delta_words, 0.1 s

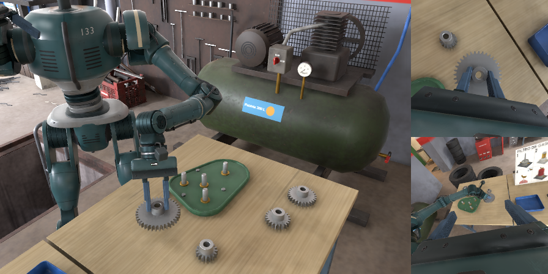R -443 202 794, 82 50 -27, -38 11 -92, 110. L -122 577 653, 7 87 -49, -99 -1 -16, 33. Base. Camera 671, 0 50 87, 100 0 0

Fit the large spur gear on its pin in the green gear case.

R away 1 L right 3 up 10 away 5 tipaway 0 close 33 B500500500
